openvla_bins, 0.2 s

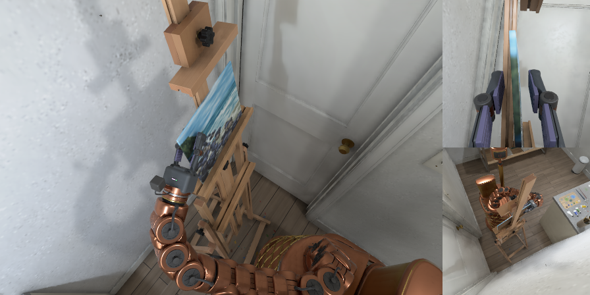R -69 -26 628, 29 -96 2, 88 26 -39, 29. Camera 2033, -3 -50 -87

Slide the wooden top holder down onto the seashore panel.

117 144 111 128 122 121 77
